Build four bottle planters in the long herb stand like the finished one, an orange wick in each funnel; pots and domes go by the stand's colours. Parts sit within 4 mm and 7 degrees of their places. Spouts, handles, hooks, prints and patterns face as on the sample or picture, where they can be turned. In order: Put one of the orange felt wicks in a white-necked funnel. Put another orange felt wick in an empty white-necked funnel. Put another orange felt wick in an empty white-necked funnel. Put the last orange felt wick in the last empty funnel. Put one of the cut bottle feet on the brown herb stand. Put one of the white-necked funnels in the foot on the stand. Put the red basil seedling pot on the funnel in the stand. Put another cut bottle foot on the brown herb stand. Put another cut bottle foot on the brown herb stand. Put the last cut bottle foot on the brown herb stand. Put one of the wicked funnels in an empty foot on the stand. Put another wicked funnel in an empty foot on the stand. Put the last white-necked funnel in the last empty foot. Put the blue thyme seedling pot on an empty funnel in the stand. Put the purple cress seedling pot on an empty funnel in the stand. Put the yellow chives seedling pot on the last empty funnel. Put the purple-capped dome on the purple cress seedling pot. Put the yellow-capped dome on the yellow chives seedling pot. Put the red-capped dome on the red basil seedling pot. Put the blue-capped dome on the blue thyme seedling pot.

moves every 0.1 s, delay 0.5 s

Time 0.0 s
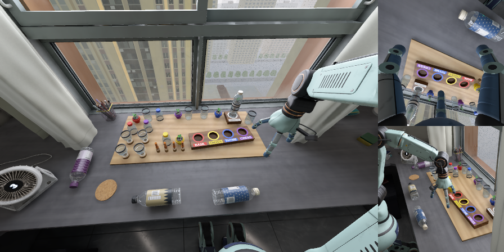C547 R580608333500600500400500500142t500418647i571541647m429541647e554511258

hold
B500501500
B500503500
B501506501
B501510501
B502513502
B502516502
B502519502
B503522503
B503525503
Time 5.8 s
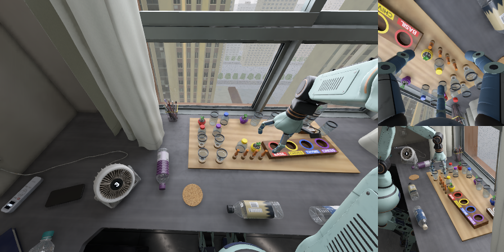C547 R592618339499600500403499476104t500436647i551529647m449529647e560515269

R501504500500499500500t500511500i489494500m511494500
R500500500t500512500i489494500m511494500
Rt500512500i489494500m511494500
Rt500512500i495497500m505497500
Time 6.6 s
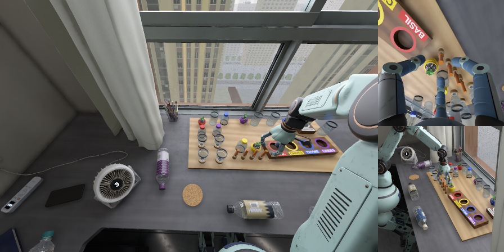C547 R600638343500600500409499459052t500459647i527515647m473515647e567523281

R497506502t500502499i498499499m502499499
R497512502t500506499i497498499m503498499
R498521501t500506499i497498499m503498499
R499524500
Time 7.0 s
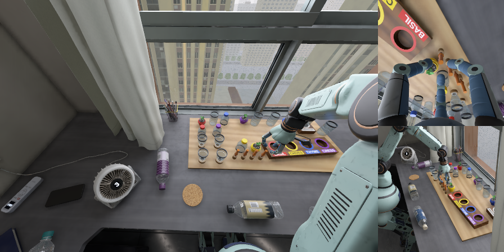C547 R600638343500600500409500459031t500474647i520511647m480511647e567523281

R500520500t500499502i504503502m496503502
R500514500
hold
hold
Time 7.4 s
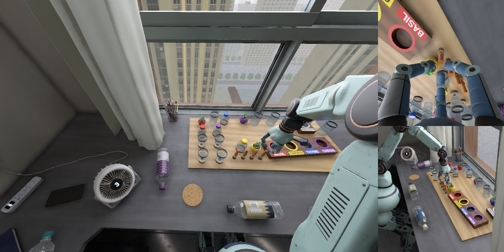C547 R599640343500600500409500459021t500478645i514508645m486508645e567524282

R500500500
Ri501500500m499500500
hold
hold
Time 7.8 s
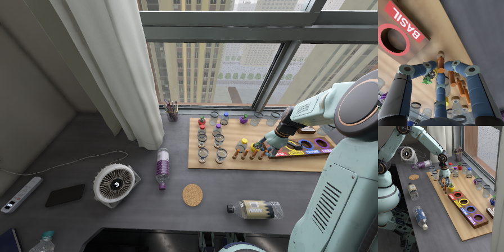C547 R599648343500600500409499459018t500481646i514508645m486508645e569527286

Rt500506499i496498500m504498500
Ri492495500m508495500
Rt500506500i496498500m504498500
Rt500504500i495497500m505497500
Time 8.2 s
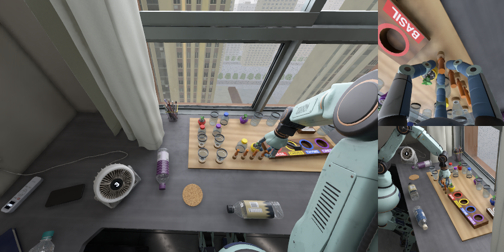C547 R599649343500600500409500459025t500479647i517510647m483510647e569528287

Rt500504500i497498500m503498500
Rt500503499i495497498m505497498
R500497500t500503498i494496497m506496497
R500490500
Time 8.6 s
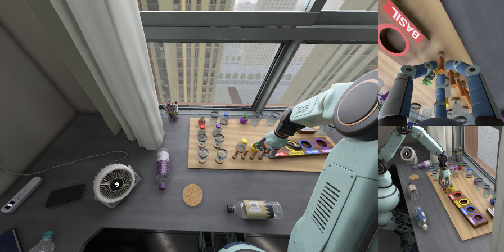C547 R599649343500600500409500459021t500482647i516510647m484510647e569528287

R500481500i495497497m505497497
R499470500i495498497
R496460501
R490452504
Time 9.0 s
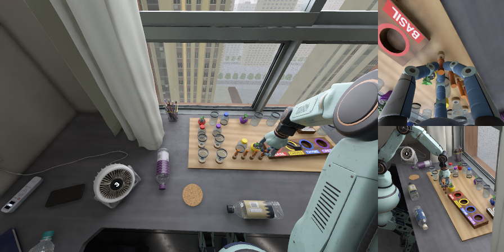C547 R599649343500600500409500459010t500487647i511506647m489507647e569528287

R480452508
R469459512
R460469515
R454482517
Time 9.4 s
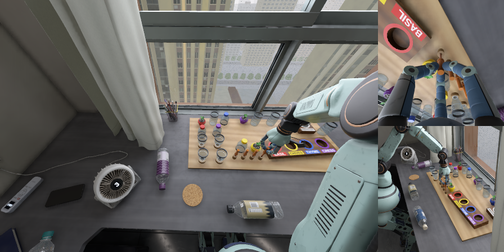C547 R598641343500600500409500459009t500487646i511505646m489506646e567524283

R450492519
R448498521500500500500
R448503520
R447506520
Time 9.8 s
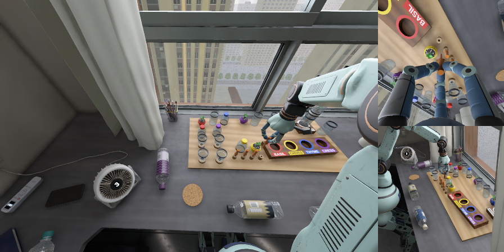C547 R590622347500600500409500459009t500487646i511506646m489506646e561518275

R450508519
R454510518
R461511515
R474513510
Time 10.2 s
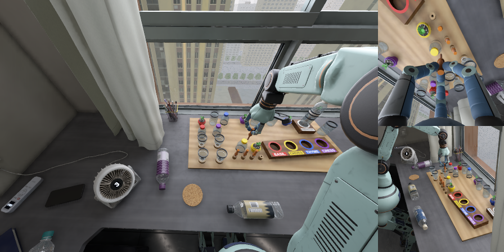C547 R569617354501600500409500459009t500487646i511506646m489506646e555518276

R486511505
hold
R499501500
hold
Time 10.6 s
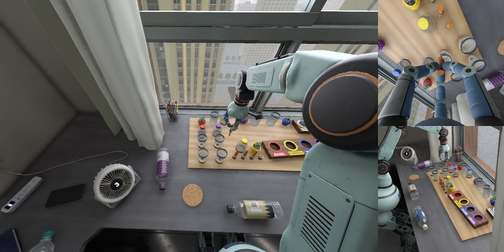C547 R550619361501600500409500459009t500487646i511506646m489506646e549522282

R500500500
R500502500
R499508499
R499517498
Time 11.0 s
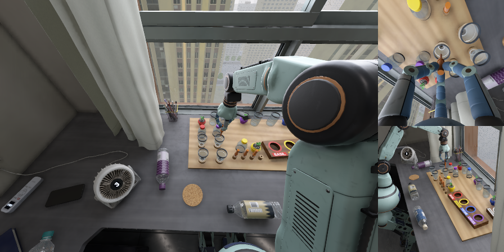C547 R539624365500600500409500459009t500487646i511506646m489506646e546525286

R499528499
R500534500
R500536500
R500532500
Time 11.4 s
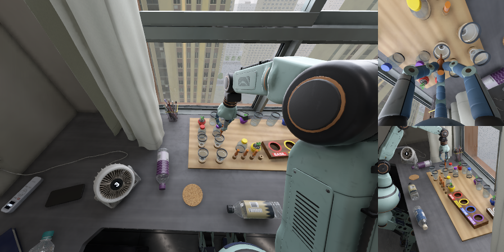C547 R539624365500600500409500459009t500487646i511506646m489506646e546525286

R500524500
R500515500
R500506500i495498498m504497498
hold
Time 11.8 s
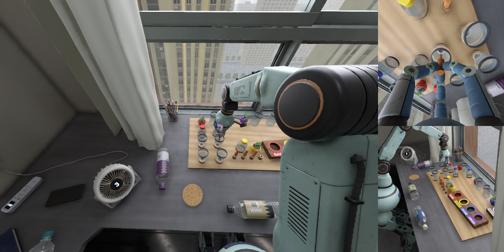C547 R539637364500600499409500459009t500487646i511506646m489506646e546528290

hold
R500501500i496498498m503497498
Rt500501499i498499499m501499499
R500498500t500499500i501500500m500501500
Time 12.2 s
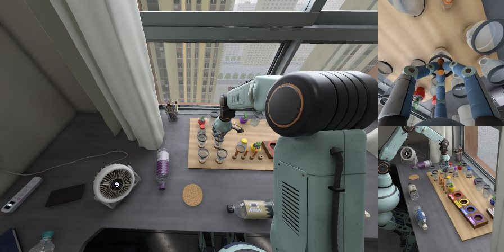C547 R539646364500600500409500459009t500487646i511506646m489506646e546532294

R500493500t500497500i503502500m498502500
R500488500t500495500i504503500m496502500
R502484499500501500500t500494500i506504500m494504500
R512480495500503500500m495503500
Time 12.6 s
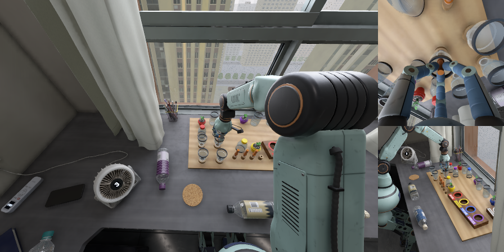C547 R539646364500600500409500459009t500487646i511506646m489505646e546532295

R523479489500506500500i503502500
R535484484500509500500
R543491480500511500500
R547497479500512500500
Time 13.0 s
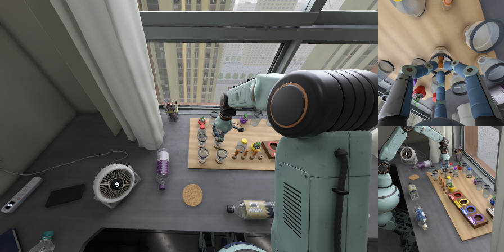C547 R539643364500600500409500459016t500483646i514508646m486507646e546531293

R547501478499512500500
R547504478499512500500
R547506479500512499500
R542509481500511499500
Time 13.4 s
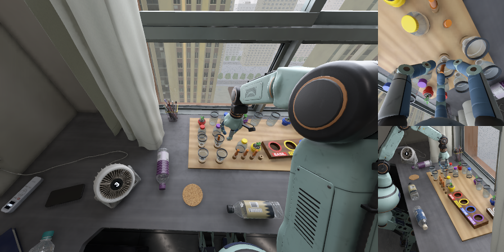C547 R551635359500600500405500469025t500479646i518510646m483510646e549525287

R536512483500509499500
R525513488500506499500
R515512493500504499500
R506507497
